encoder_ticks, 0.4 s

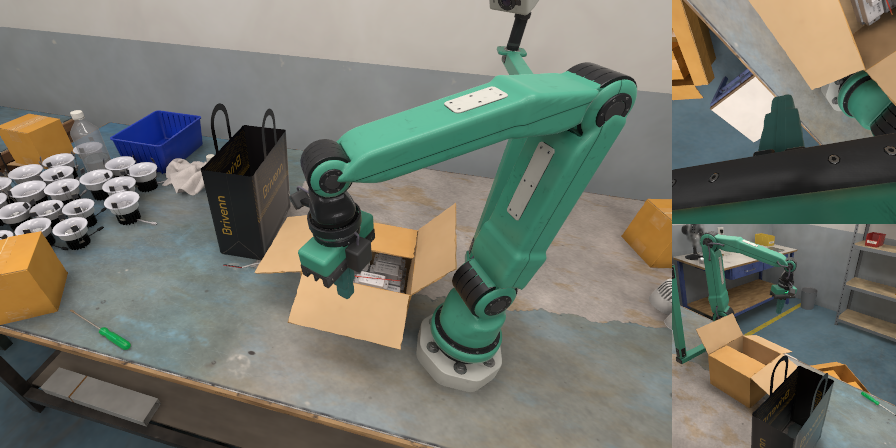R joints -29 -12 116 84 52, 232 127 1043, -13 -7 -99, -39 -91 12, 0. Camera 167 494 1472, 17 -76 -63, -97 -24 3
1722,1916,3371,3002,2643,0

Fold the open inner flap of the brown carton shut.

1645,1981,3527,2836,2851,0
